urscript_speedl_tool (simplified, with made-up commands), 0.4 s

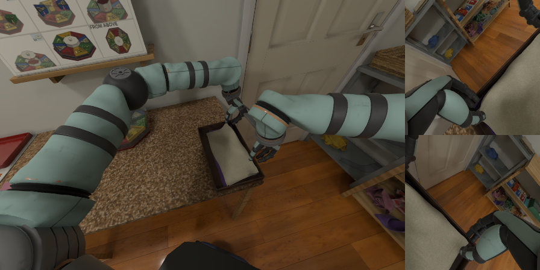R 138 384 228, -39 91 -9, 89 41 22, 18, tips 13 24 104, 18 55 105, 4 55 105. L 83 392 411, -39 92 -10, -89 -40 -21, 18, tips 13 -24 105, 18 -55 106, 3 -55 105. Base. Head 20 36. Camera 1265, -6 75 66, 100 8 0

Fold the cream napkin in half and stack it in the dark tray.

right: speedl(in_tool([0.001, 0.000, -0.003, 0.00, 0.00, 0.00]), a=5)
right: rq_move(197)
right: set_thumb([0.000, 0.000, 0.000])
right: set_index([0.000, 0.000, 0.000])
right: set_middle([0.000, 0.000, 0.000])
left: speedl(in_tool([0.001, 0.002, -0.004, 0.00, 0.00, 0.00]), a=5)
left: rq_move(198)
left: set_thumb([0.000, 0.000, 0.000])
left: set_index([0.000, 0.000, 0.000])
left: set_middle([0.000, 0.000, 0.000])
set_base([0.000, 0.000, 0.000])
set_head([0.00, 0.00])
